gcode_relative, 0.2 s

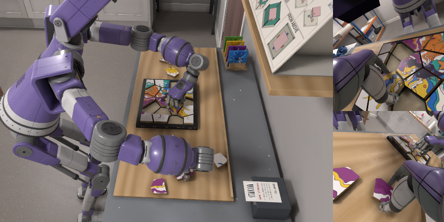R 444 -432 25, 0 0 -100, -15 99 0, 29, tips 14 16 125, 15 77 125, 6 43 74, -10 40 66. L 491 -99 42, -1 -1 -100, 90 44 -1, 36, tips 15 -11 124, 15 -81 125, 6 -45 63, -10 -42 56. Base. Camera 247 -1088 986, 14 71 -69, 98 -20 0

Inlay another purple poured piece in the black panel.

T1 G91 G1 X0.0 Y0.0 Z0.0 A0.0 B0.0 C0.0 S13.8
T1 M100 (thumb) 0.9 9.3 -0.1
T1 M100 (index) 0.9 -9.0 -1.1
T1 M100 (middle) 0.0 -0.2 -2.8
T1 M100 (ring) 0.0 0.0 -3.1
T2 G91 G1 X0.0 Y-0.5 Z-1.7 A0.0 B0.0 C0.0 S21.1
